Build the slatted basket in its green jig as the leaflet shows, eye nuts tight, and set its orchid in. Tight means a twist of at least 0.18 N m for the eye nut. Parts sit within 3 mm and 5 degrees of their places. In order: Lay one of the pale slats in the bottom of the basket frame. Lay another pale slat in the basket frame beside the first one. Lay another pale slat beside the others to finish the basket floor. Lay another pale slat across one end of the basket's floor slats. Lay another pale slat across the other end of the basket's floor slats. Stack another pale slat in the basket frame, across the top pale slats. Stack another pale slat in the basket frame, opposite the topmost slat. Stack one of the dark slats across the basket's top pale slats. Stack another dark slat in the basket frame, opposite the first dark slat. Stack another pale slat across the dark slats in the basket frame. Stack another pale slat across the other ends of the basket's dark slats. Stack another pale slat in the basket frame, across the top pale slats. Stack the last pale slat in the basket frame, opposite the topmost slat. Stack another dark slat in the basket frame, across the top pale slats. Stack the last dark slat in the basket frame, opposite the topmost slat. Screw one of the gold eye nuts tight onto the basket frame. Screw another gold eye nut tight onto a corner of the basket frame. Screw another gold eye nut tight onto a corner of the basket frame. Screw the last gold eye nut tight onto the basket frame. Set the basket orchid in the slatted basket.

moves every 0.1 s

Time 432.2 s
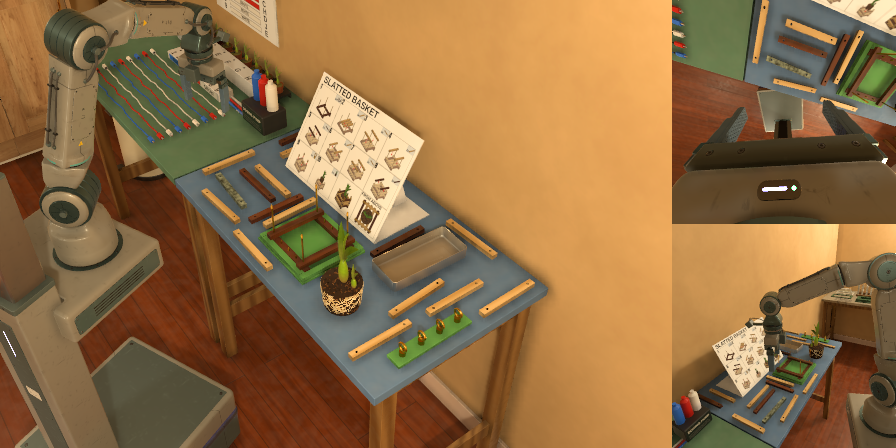C542 R416749649500600499585499447110e373666576

R500500500500500500460
R504504498500500500460
R511511494500501500460
R521521487500503500460
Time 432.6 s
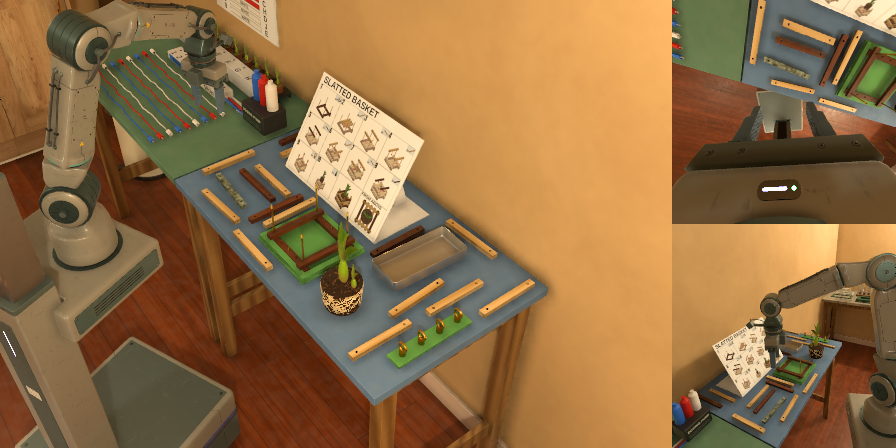C542 R418751648500600499585499447062e375666576

R531531481500506500465
R538538478500508500500
R541541477500509500500
R542542477500509500500
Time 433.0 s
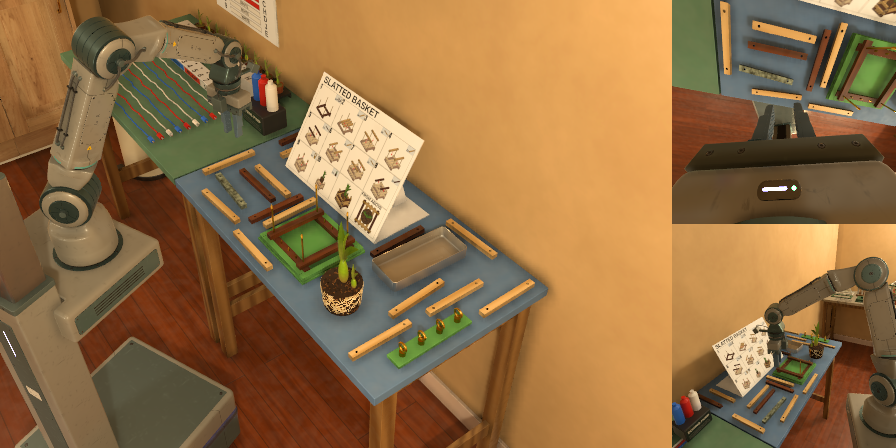C542 R434767639500600499578500437027e386670575

R541542476500510500500e537518494
R541542476500510499500e537520494
R541543476500510499500
R539543478500509499500
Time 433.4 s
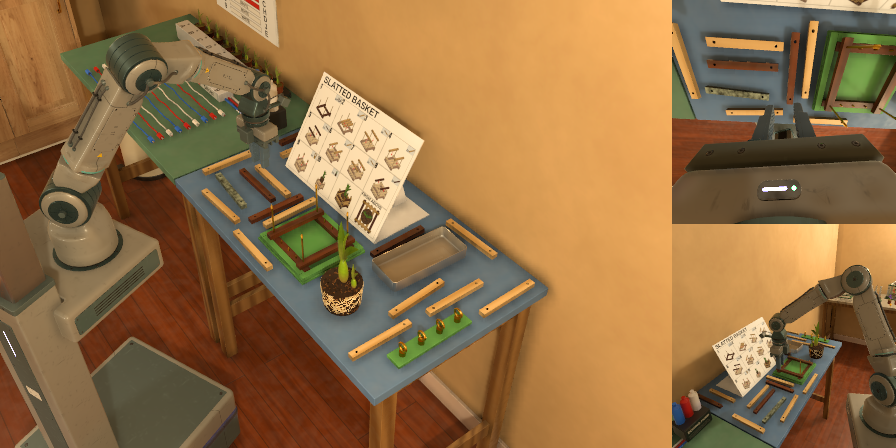C542 R451785629500600499568500427027e401678574

R537544479500509500500
R531542482500507499500
R523538486500504499500
R513529493500502499500
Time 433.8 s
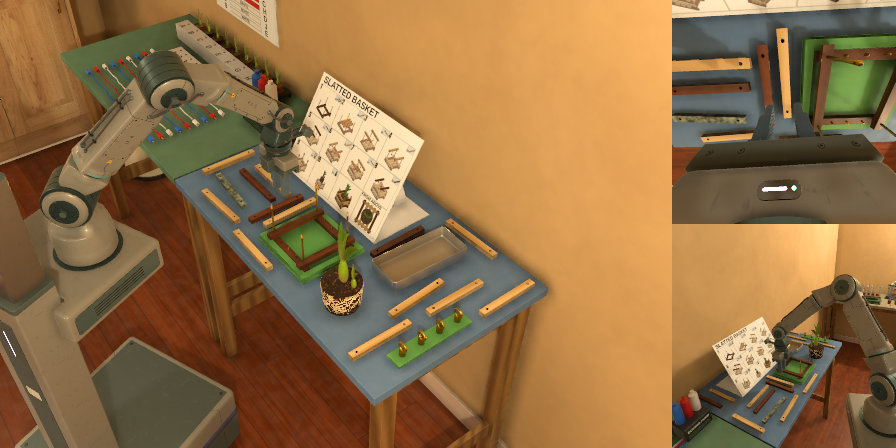C542 R463801623500600499562500422027e414688574

R506520497
R501511499
hold
hold
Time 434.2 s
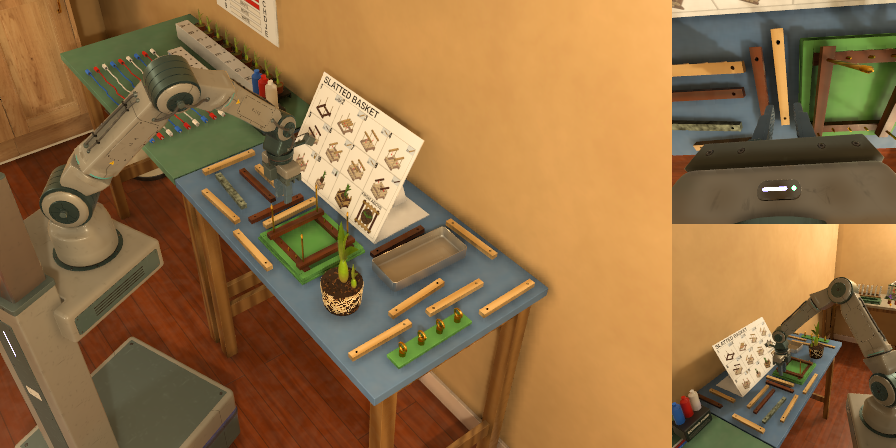C542 R463805623500600499562500421027e417690574

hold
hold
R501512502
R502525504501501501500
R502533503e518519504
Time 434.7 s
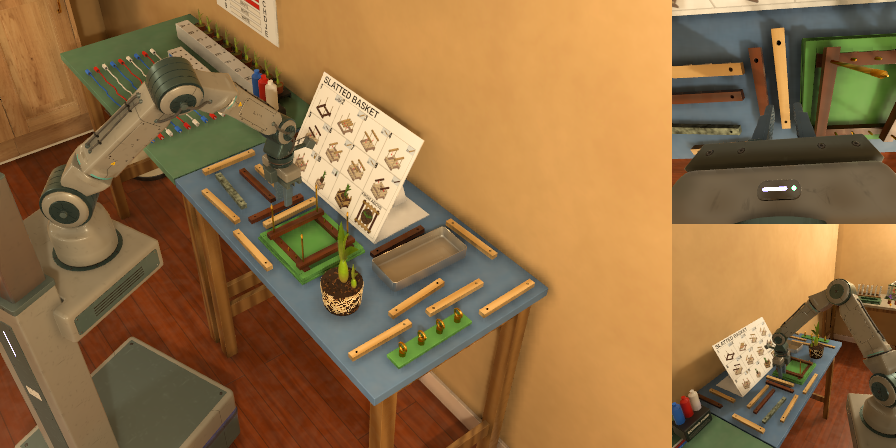C542 R464810623500600500561500421027e419693576

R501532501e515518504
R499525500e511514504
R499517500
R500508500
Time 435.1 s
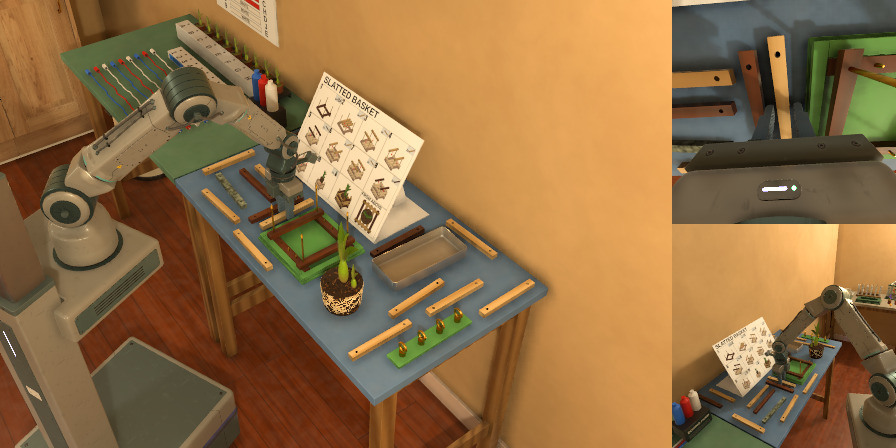C542 R464820624499600500561501421027e424699577

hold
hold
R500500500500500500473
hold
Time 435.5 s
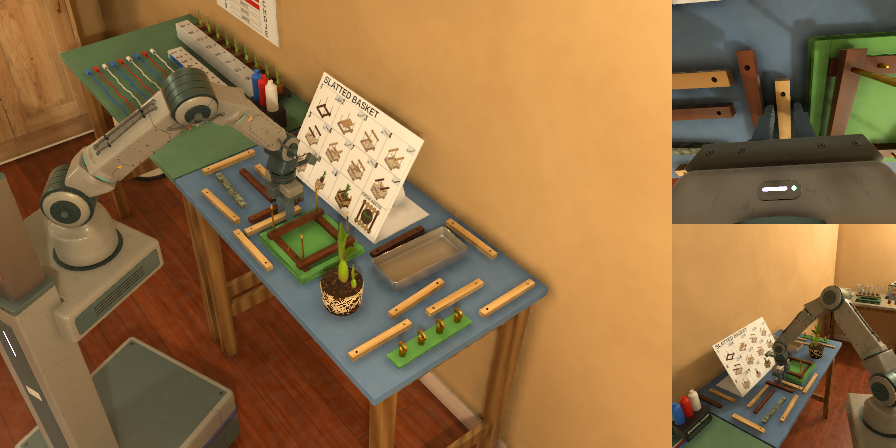C542 R464821624499600500561501421026e424700578

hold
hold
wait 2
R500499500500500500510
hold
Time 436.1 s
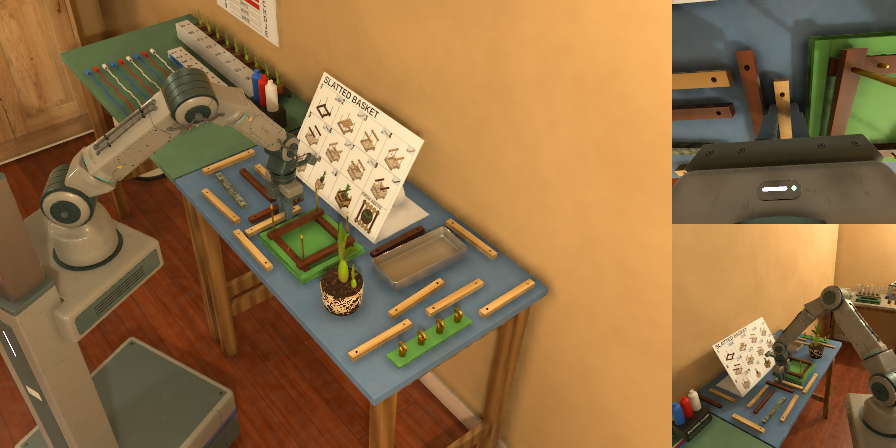C542 R464821624499600500561501421026e424700578

hold
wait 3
R500491500
R498482499499500501500
R493476495497500504500
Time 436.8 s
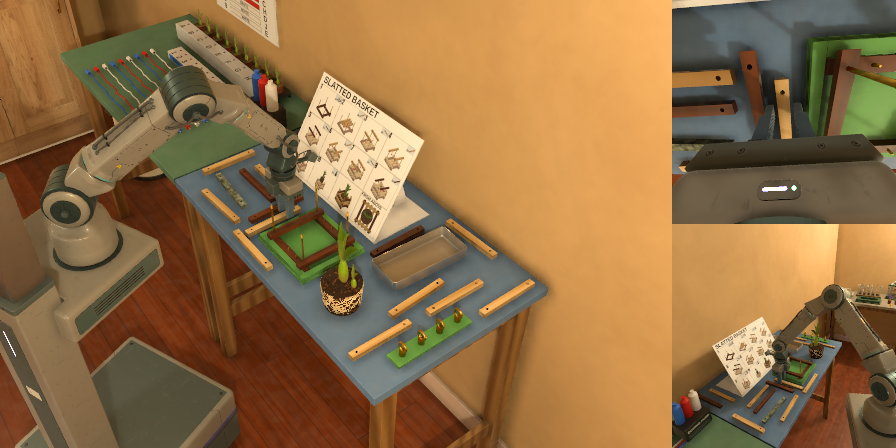C542 R464817624499600500561501421027e423698577

R486479489494500508500
R478491483492500510500
R473504480492500511500
R479515485494500508500
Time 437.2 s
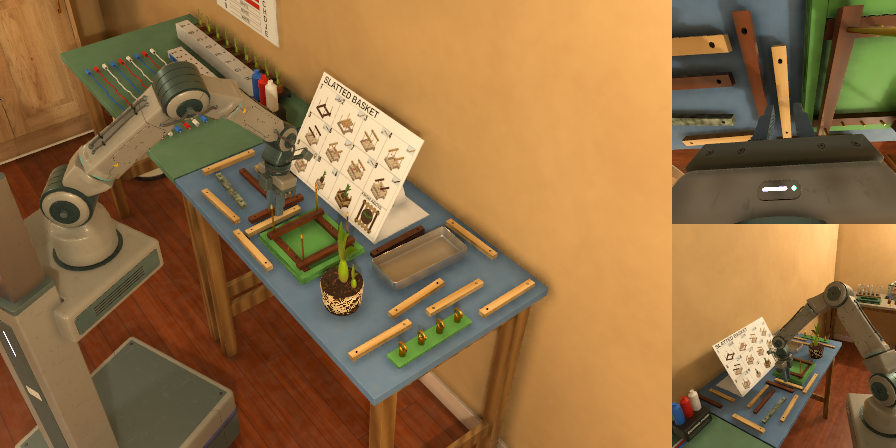C542 R456813618487599490561500421027e421695576

R489519491496500505500
R496517497
R499512499
R500506500
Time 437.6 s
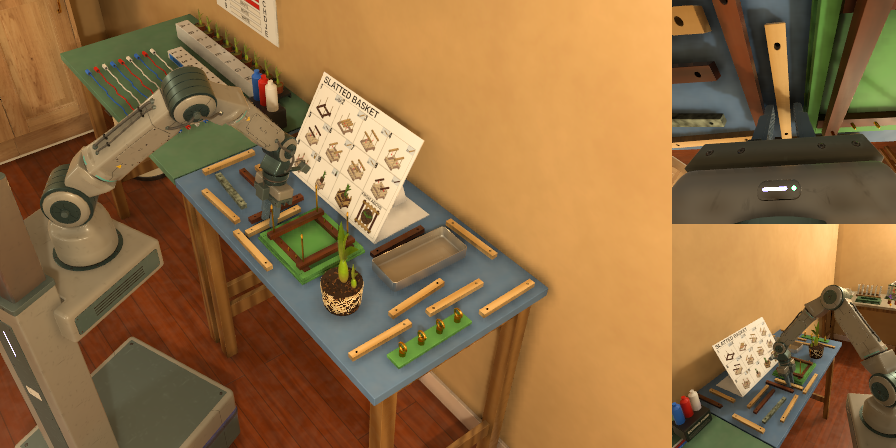C542 R453820615482598487561500421027e424699577

hold
hold
R500500500500500500473
hold
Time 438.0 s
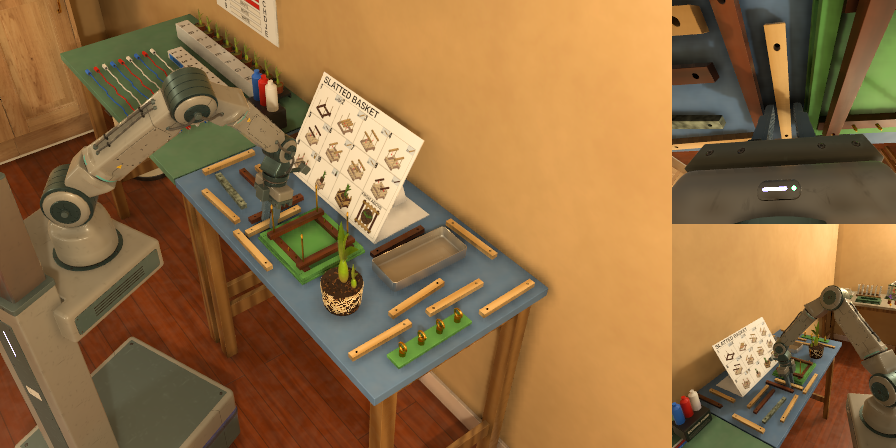C542 R453820615483598487561500421023e424699578

hold
hold
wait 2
R500488500e496494494
R500475500
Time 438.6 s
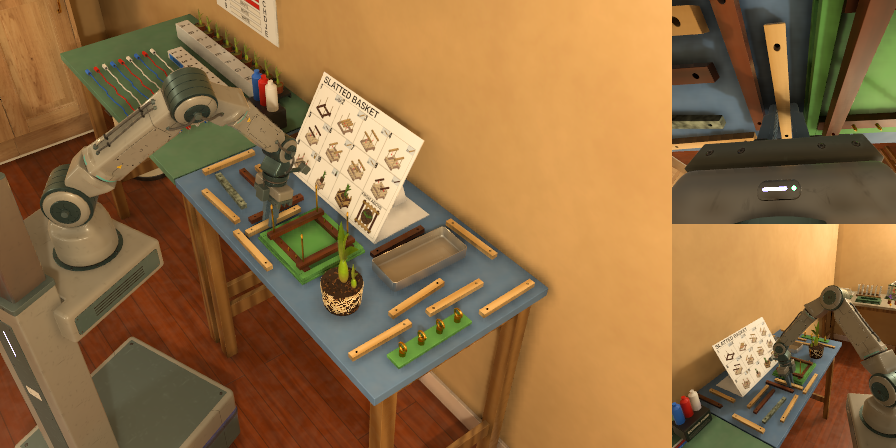C542 R453819615482598487561500421017e424699577

R502457498
R504445496
R510437491
R514437485e477477484
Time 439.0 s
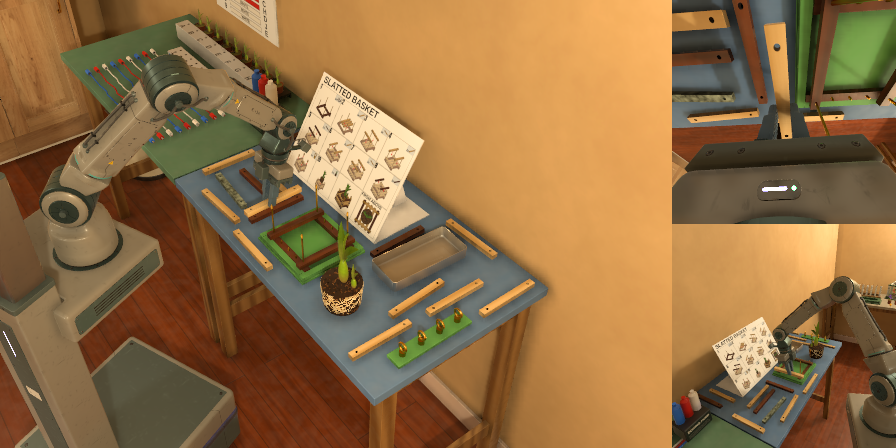C542 R455798614483598487561500421017e415688573

R522441478500501500500e482484482
R529449472
R536465465
R540485460500501501500
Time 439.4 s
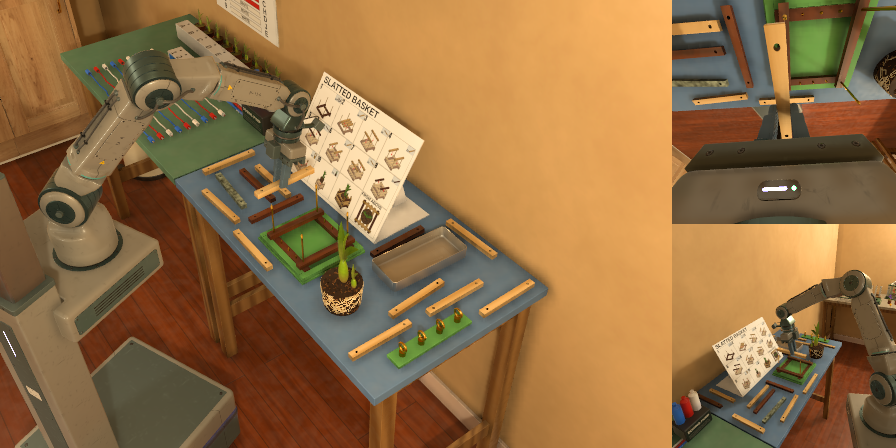C542 R465778603483598487560500420017e410684566

R541512459
R537534462500501500500
R529550471499501499500e529531488
R521557479
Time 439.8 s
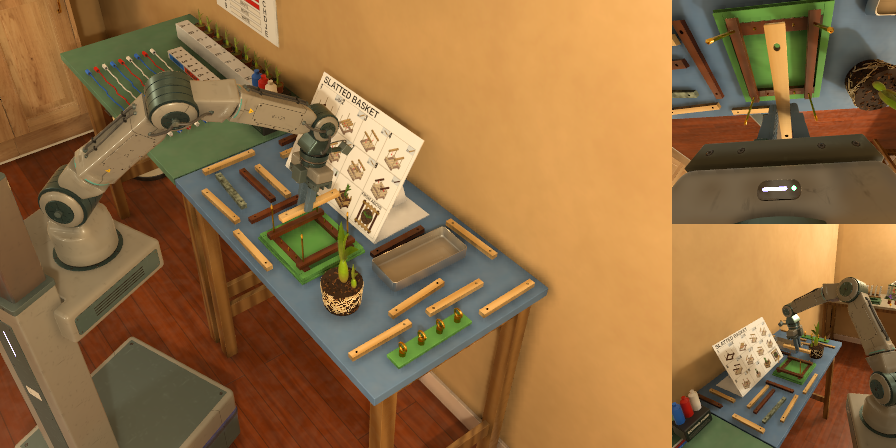C542 R481788588482598488559501419017e420694561

R511555489
R504547496
R500533500
R500521500
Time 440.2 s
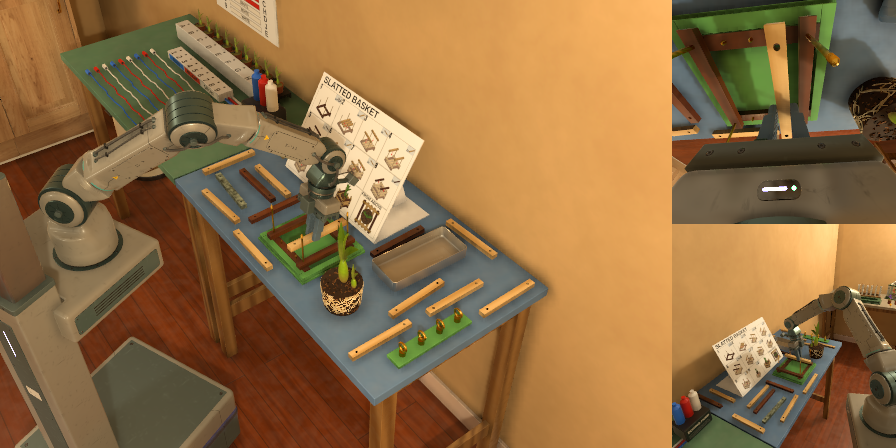C542 R484807586482598487559500419017e427703560

R500510501
hold
hold
hold
hold
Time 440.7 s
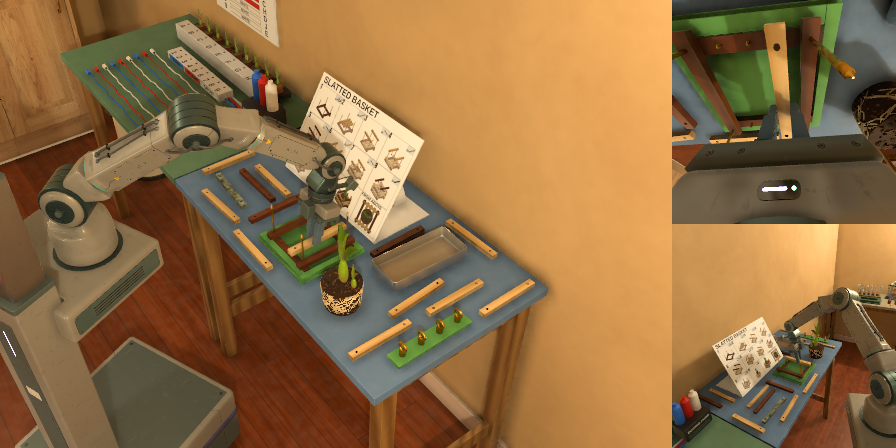C542 R484810586483598487559500419017e428704561

R500503500
R501507500
R501510500
R500510500
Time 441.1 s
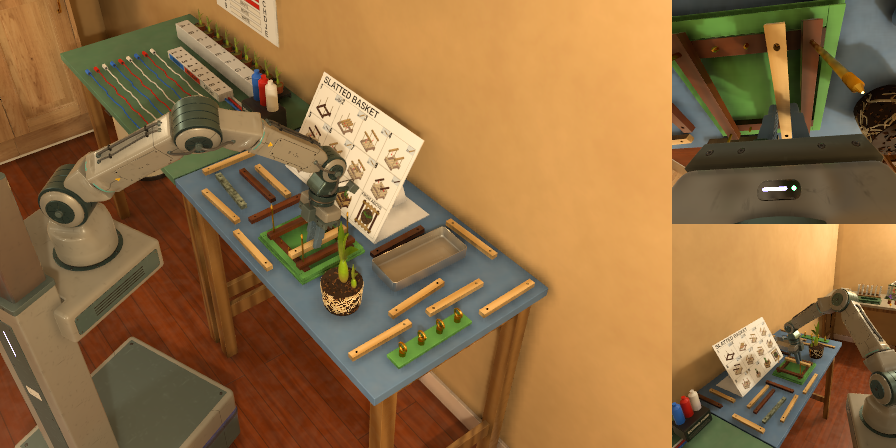C542 R484812586482598487559500419017e429706561

R499509500
R500508500
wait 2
R500501500
hold
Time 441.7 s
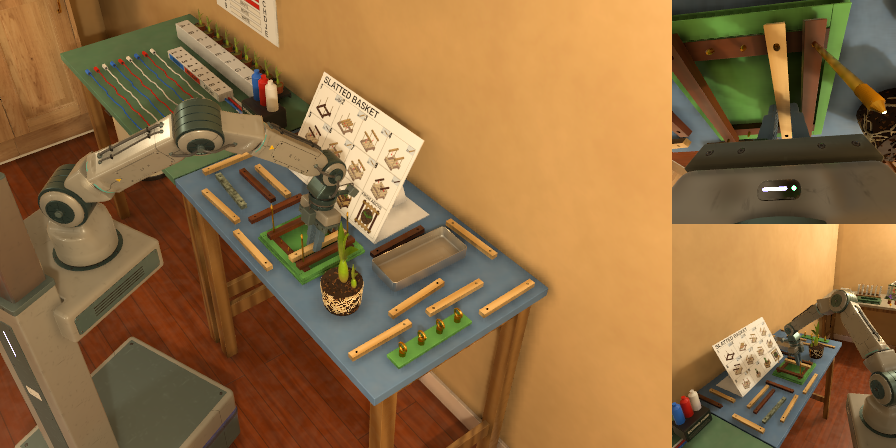C542 R484815586482598487559500419017e430707561

R500501500500501500510
R500501500500501500507
hold
hold
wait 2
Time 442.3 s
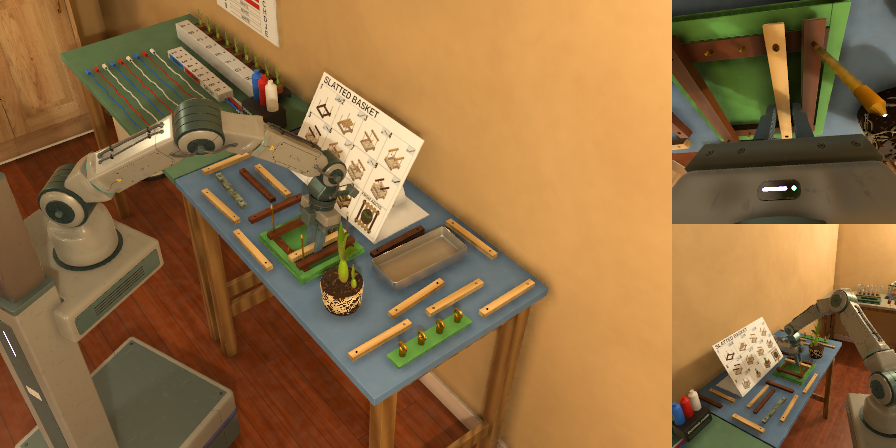C542 R484815586482598487558500418024e430708561

R500490500
R498478500500501500500e492489495
R490465499501510499500
R480460498502520498506
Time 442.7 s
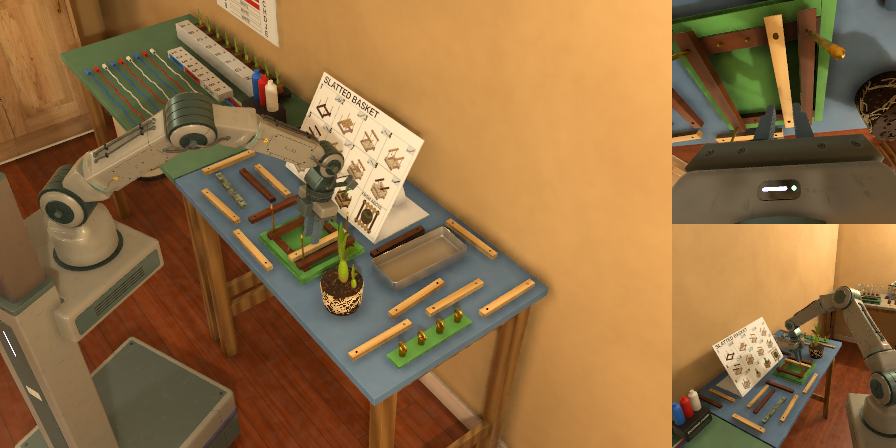C542 R482805585482598490551500414026e427703560

R469462498502529496500
R460469499502535495500
R454477501501538495500
R452482503500539495500
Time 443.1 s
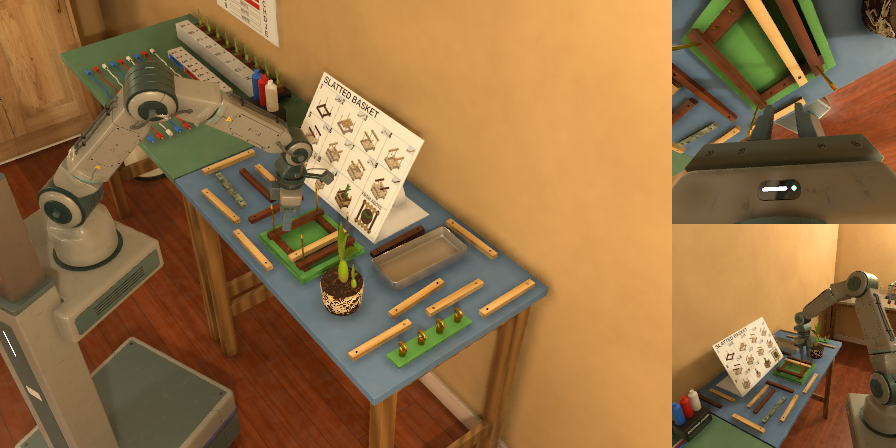C542 R465794585487599499504500400030e410685558

R451486507500539496500
R451489511500539495500e454469513
R453493517498538496500e457474516
R456497523497538496500
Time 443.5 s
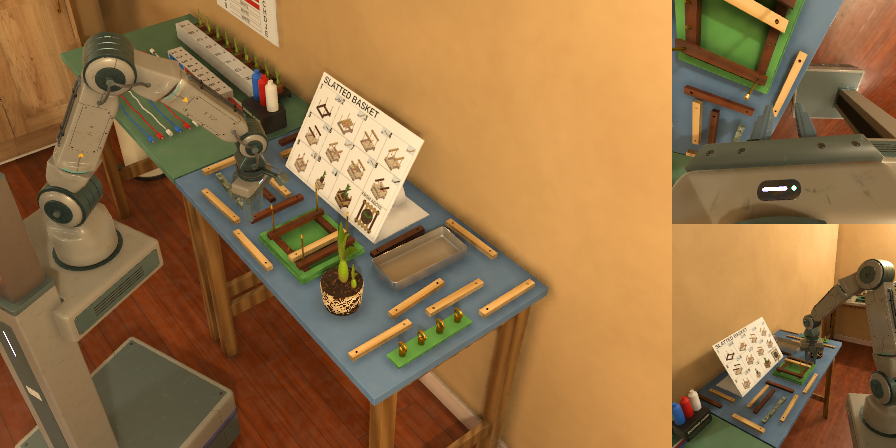C542 R448790589494600503458500409030e391672564

R465508528497536496500
R474518528497533497500
R486528521498524498500
R495532513499515499500
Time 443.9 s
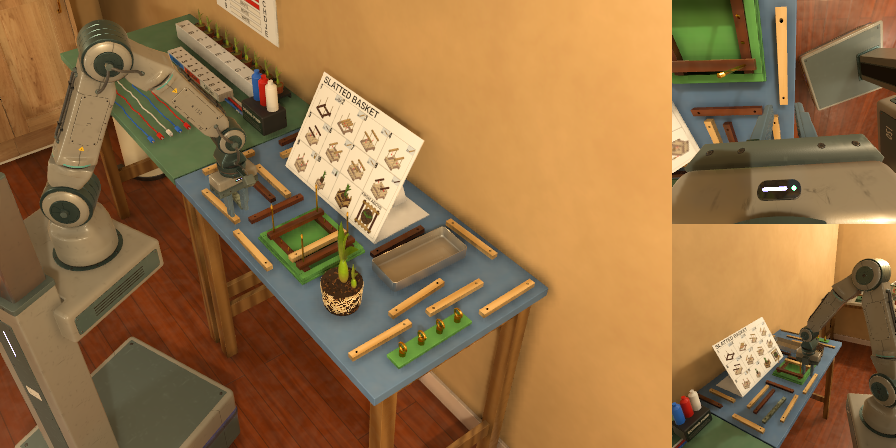C542 R436798600500600500421500439030e387670573

R499527505
R500518502500502500500
R500508500
R500503500
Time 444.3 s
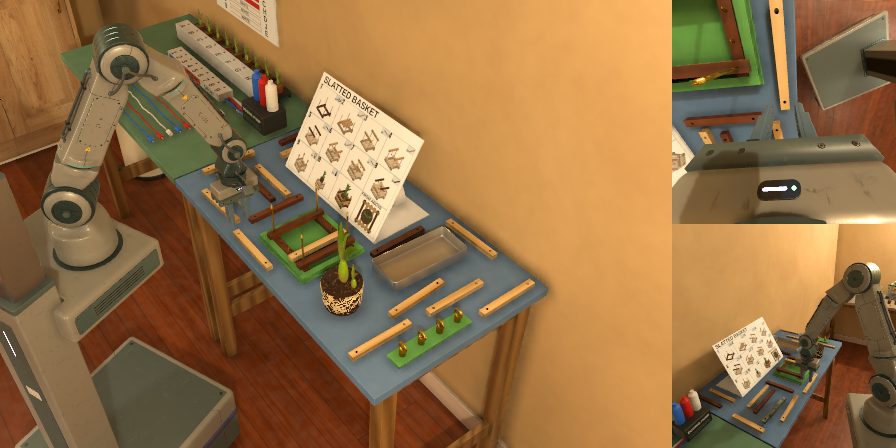C542 R436805601500600500419500441030e394674576

hold
hold
hold
R500507500
R500516500
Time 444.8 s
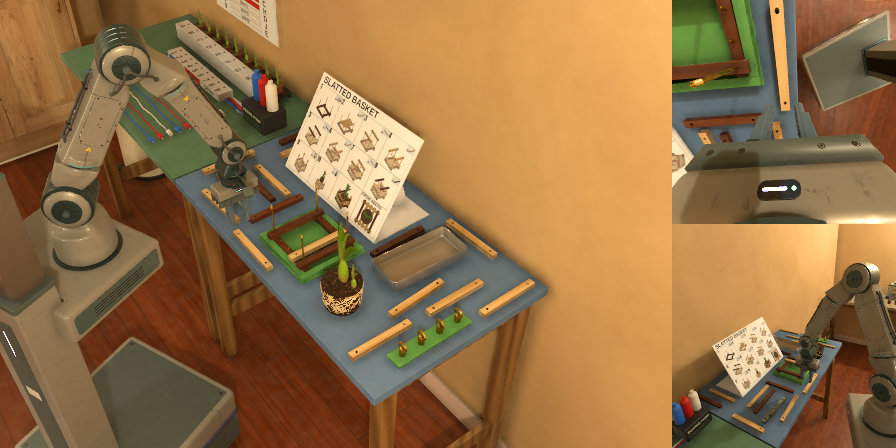C542 R436807601500600500419500441030e394674576

R499526500
R500529500500500501500e525516507
R499527500e523515507
R500521500e517513506
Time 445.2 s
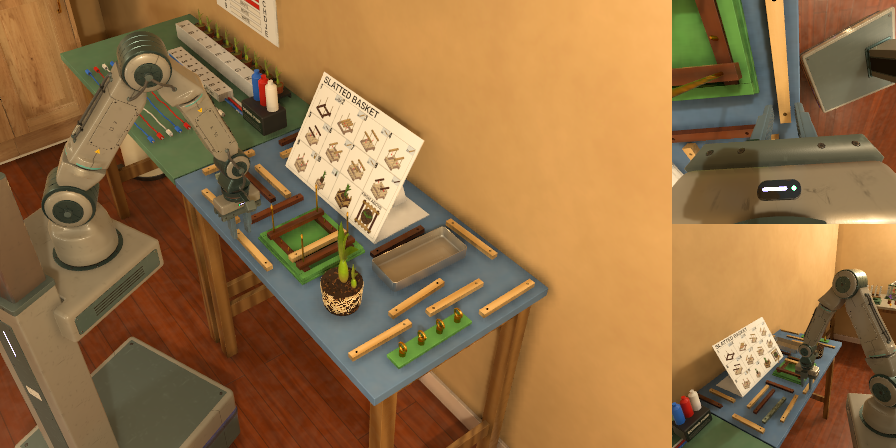C542 R436818601499600500419499442030e403680579

R499515500e511509506
R500510500e507506505
Re504503503
hold
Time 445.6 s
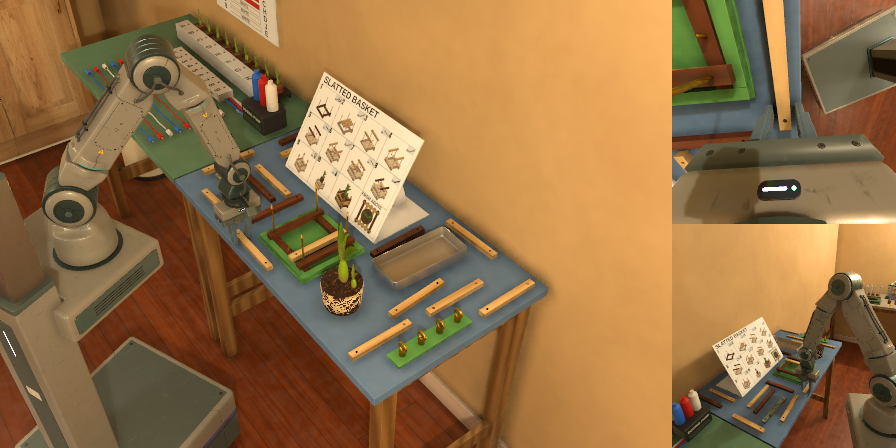C542 R436821601499600500419499442030e407683581

R500500500
R500500500499500500470
hold
hold
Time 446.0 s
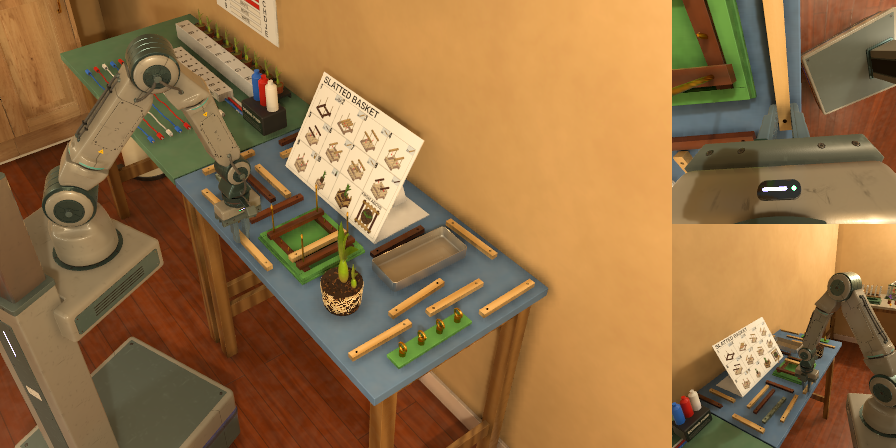C542 R436821601499600499419499442017e407682582

hold
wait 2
R500489500
R500476500500498500500
R501460496501490499500
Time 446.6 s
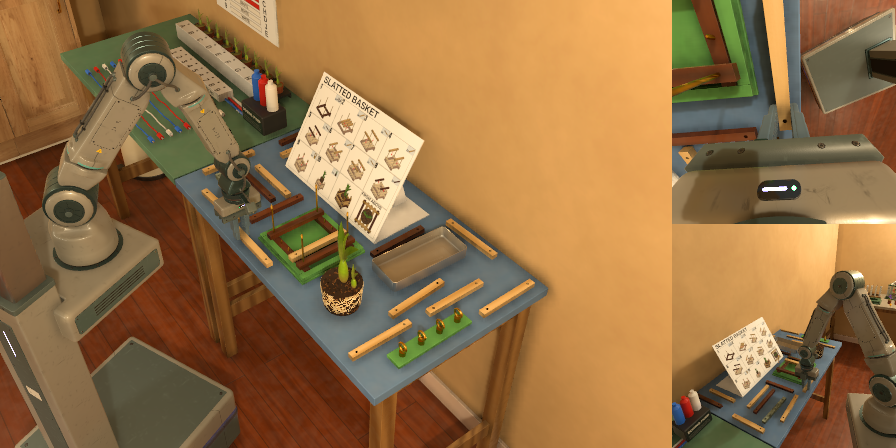C542 R436817601499600499419499441017e403680580

R503451491501480500500e465476469
R507450484500470500500e466479466
R512456478500463500500e472485471
R520464475500459500500e482492475
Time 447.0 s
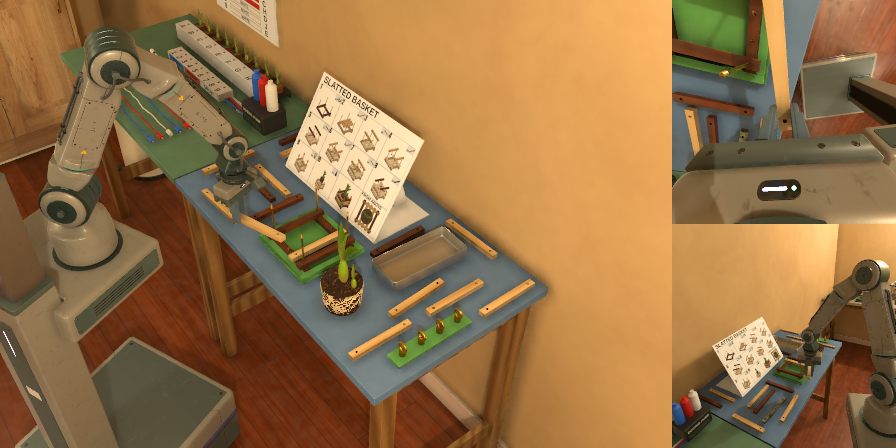C542 R439798595501600500447500415017e390671568

R527470474500458501500
R536478476500458500500
R541487480500458500500
R545499487500458500500
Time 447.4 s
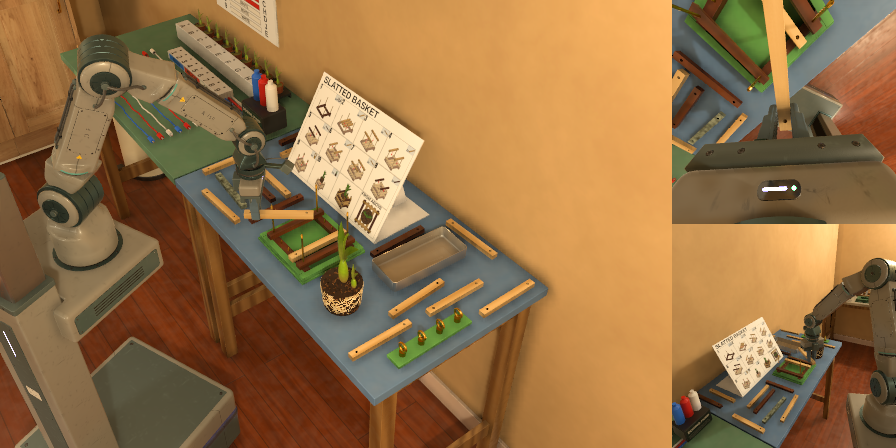C542 R452788586500600500503500400017e391672559

R546510495500459500500
R541525503500463500500
R533536507500469499500
R520542507500481499500e535530494
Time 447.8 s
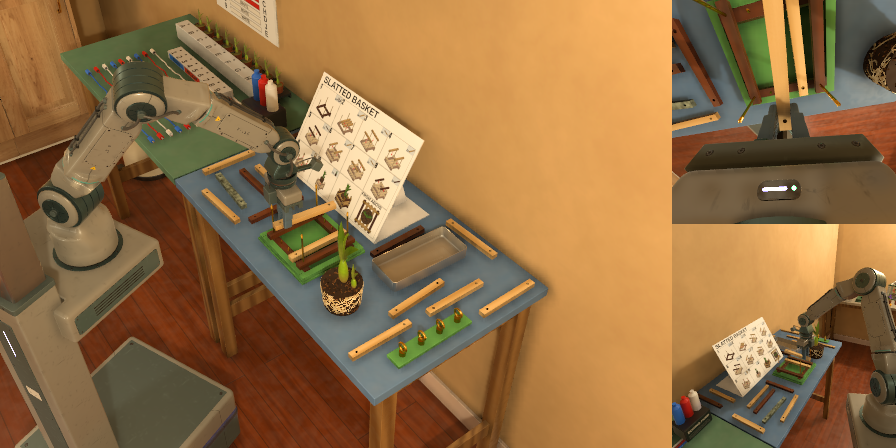C542 R467794585498600500549501413017e408684553

R508541504500492499500e526524497
R500532501
R498521500
R499510500
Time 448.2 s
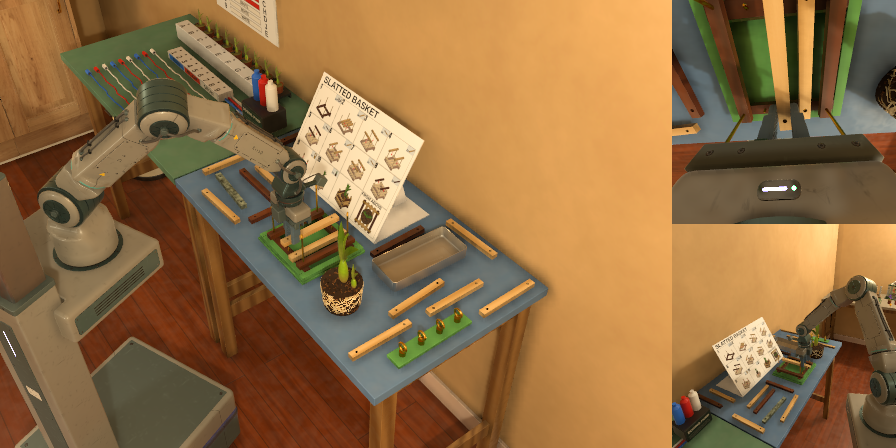C542 R471810586499600500559501419017e416691553

hold
hold
hold
hold
R500505500
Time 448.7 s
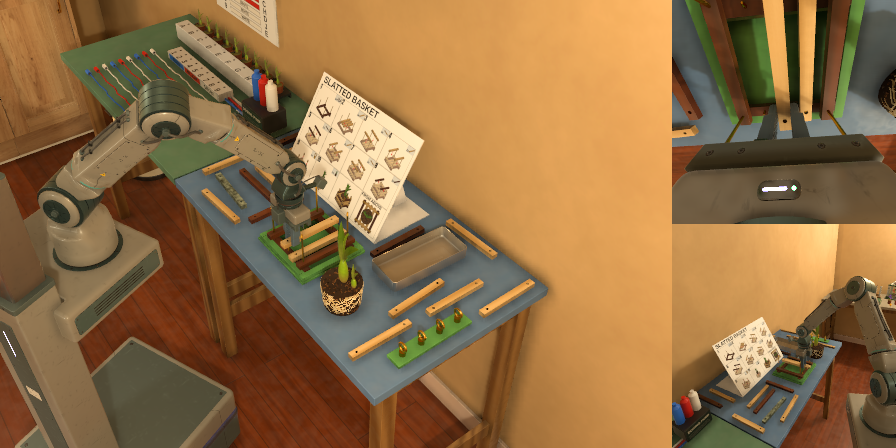C542 R471810587500600500559501419017e416692553

R500510500
R500512501
R500511500
R500507500
